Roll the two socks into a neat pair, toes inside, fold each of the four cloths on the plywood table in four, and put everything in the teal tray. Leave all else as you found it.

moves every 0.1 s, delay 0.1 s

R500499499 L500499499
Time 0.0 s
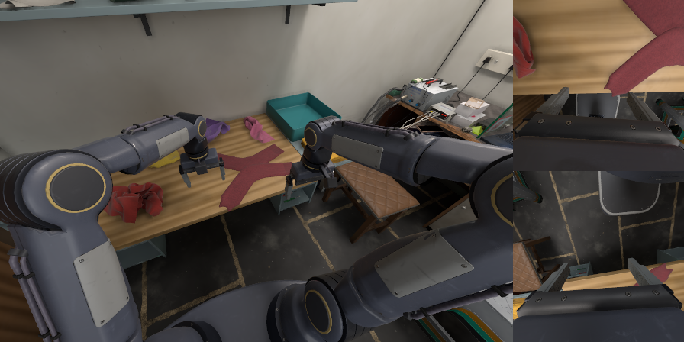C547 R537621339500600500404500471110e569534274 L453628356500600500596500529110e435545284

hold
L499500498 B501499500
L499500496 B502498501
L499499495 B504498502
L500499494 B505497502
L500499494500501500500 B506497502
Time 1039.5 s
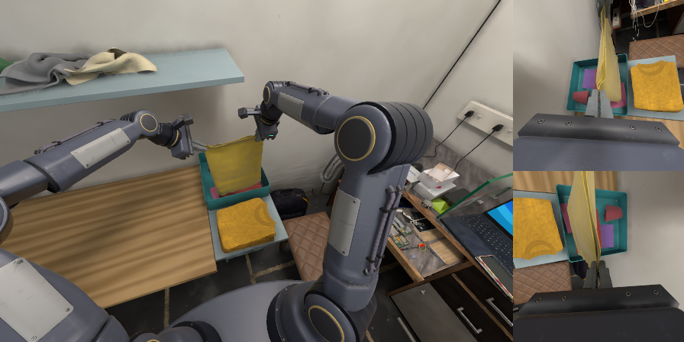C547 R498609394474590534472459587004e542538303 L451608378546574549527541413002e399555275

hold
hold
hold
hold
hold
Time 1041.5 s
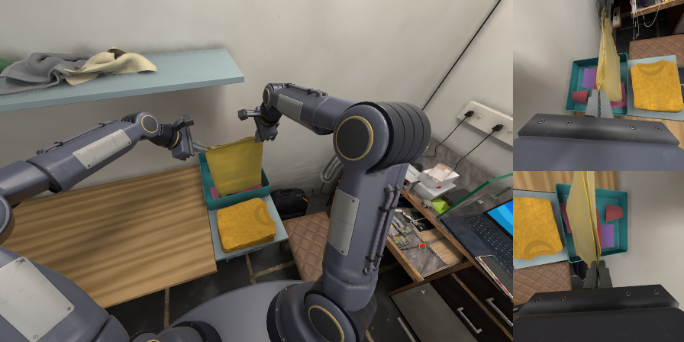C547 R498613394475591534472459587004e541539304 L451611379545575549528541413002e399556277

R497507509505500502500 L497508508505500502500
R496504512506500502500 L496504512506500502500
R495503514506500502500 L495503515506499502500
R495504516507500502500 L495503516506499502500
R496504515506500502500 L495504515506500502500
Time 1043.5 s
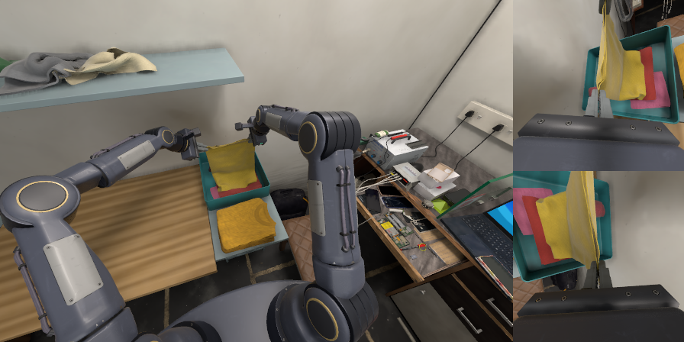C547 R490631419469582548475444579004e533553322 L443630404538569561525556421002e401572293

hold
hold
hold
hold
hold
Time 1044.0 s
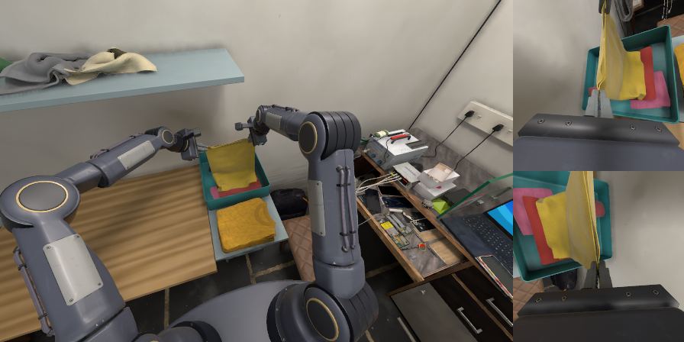C547 R490631419469582548475444579004e533553322 L443630404538569561525556421002e401572294

hold
hold
hold
hold
hold
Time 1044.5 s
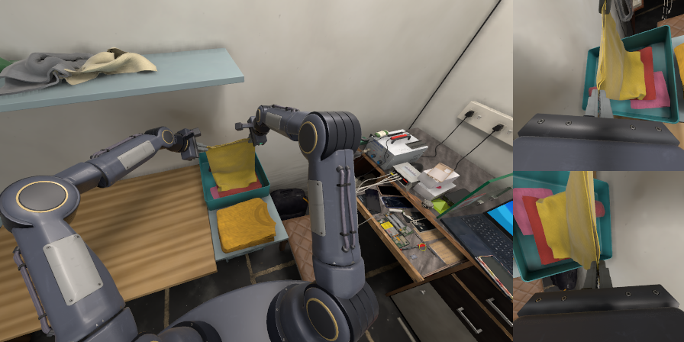C547 R490631419469582548475444579004e533553322 L443630404538569561525556421002e401572294

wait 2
R499503504 L498503504500500501500
R497508509501500500500 L497507509
R496512512 L496512512501499501500
R496513511501500500500 L496512511
R496513510 L496513510501500501500
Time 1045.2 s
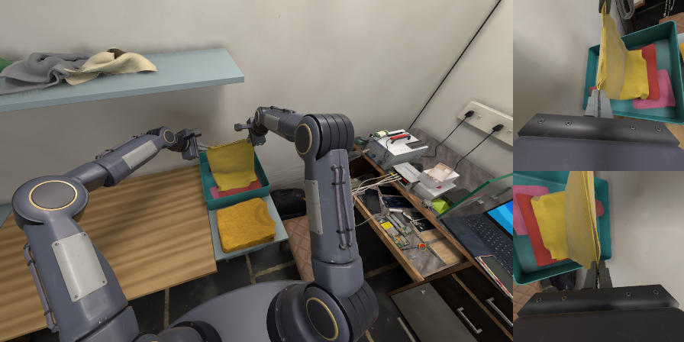C547 R488635423469582549475444579004e531557326 L442634408537570562525556421002e402577297

R497514511501500500500 L496514510501500501500
R497517512 L496517511501499501500
R497519512 L496519512500499501500
R497521511 L496521511500499502500
R497521509 L497521509
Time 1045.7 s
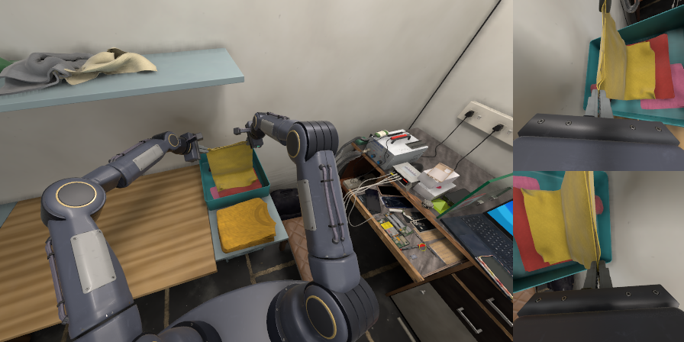C547 R486644430469581549475443578004e528566333 L439643414535570562525557422002e404585303

R498521506 L497521506499499501500
R499520504499500500500 L498521504498499500500
R499520503498500499500 L499520502498499500500
R500520501497500499500 L499519501498499501500
R501519498497500499500 L500519498496499501500
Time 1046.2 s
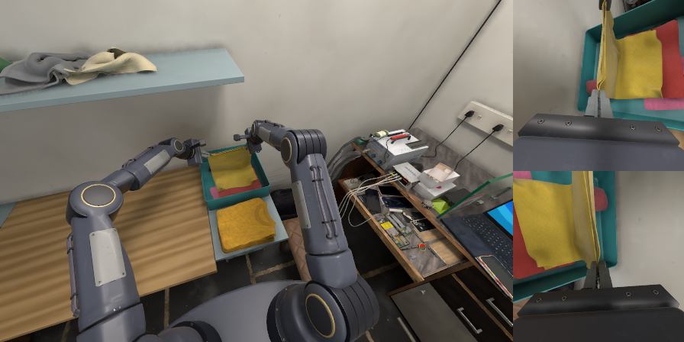C547 R485655433470582548474445579004e527574337 L438654417534572561525556421002e406592306

R502519494496501499500 L501519494495499500500
R503519491495501498500 L502519490494499499500
R504519488494500498500 L503519488494499499500
R505519486493500498500 L504519486493500499500e500510502
R505519484492500498500 L504519484492500499500e500509502
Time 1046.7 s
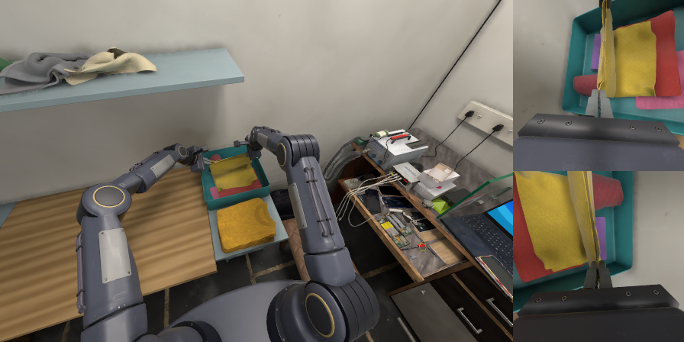C547 R486667430472588540473453584004e525580340 L439666414534577554527547416002e407597308

R506518482492500497500 L504518482492499499500e499506501
R506517481493500497500 L505516481492499499500
R504510487496500498500 L503510487
L501503494498500500500
hold
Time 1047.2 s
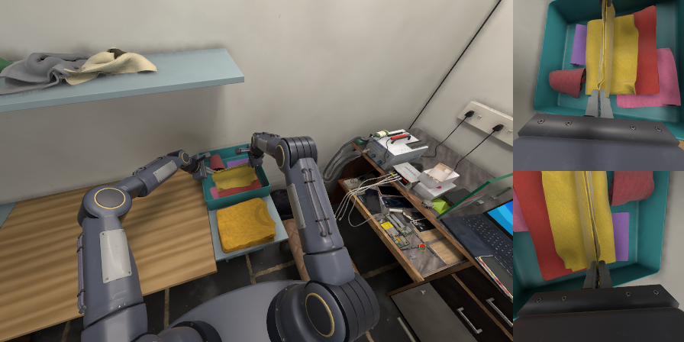C547 R489674422476592530472464589004e524581340 L441673407535582545528536411002e406598308

hold
hold
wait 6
R499489504503500501500 L498488504503500500500
R498478509506500502500 L497478509507501501500
R497472510508500503500 L497472510508501501500
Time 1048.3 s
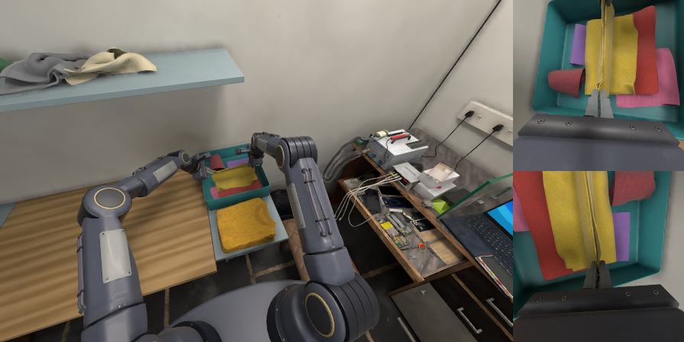C547 R488672424475591532472461588004e525579339 L441671408535581547528539412002e406596307

R498472508508500502500 L498474507508501501500
R498472506508500502500 L498473505508500501500
R499472503507500502500 L499473502508500501500
R500472500505500502500 L500472500506501501500
R501471498504500501500 L501471498504501500500
